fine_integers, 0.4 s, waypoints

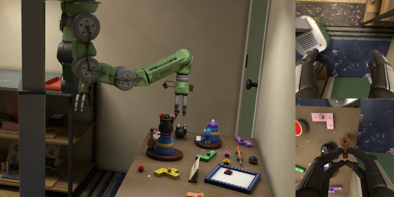R 556 -134 902, -2 -7 -100, 35 93 -7, 7, tips 18 -10 147, 18 13 147, -18 7 146, -18 -7 146. L 174 461 774, 0 0 -100, 42 91 0, 126, tips 18 74 147, 18 -74 147, -18 -74 147, -18 74 147. Base. Camera -89 -1779 1385, 27 93 -23, 96 -27 6
55647,-13426,90213,-5547,-30826,1103,726,1843,-992,14725,1842,1334,14723,-1842,696,14586,-1842,-733,14579,17384,46117,77377,-6744,-30668,15,12610,1840,7398,14658,1842,-7408,14654,-1842,-7408,14654,-1842,7405,14655,0,0,0

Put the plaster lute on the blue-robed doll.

56587,-14869,93260,-5711,-30856,650,0,1843,-292,14425,1842,434,14323,-1842,112,14321,-1842,-152,14315,17394,46119,77374,-6742,-30659,8,12610,1840,7398,14658,1842,-7407,14654,-1842,-7408,14654,-1842,7405,14655,9,-30,2
